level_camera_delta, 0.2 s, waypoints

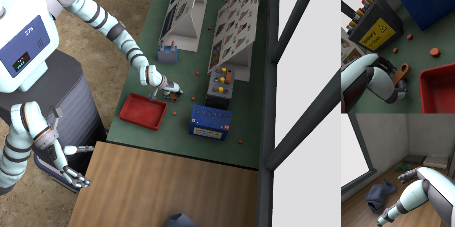R -208 805 287, 79 61 1, 3 -2 -100, 81, tips 13 -10 103, 18 89 104, 3 90 105. L 28 1150 723, 0 100 1, -98 0 -22, 7, tips 17 -26 90, 15 -54 92, 6 -38 53. Base. Camera 1153, 2 87 49, 100 -2 0

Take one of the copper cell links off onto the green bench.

R500500500500500500500 L500505500500500500498t501499499i500500499m500500500 B500500500
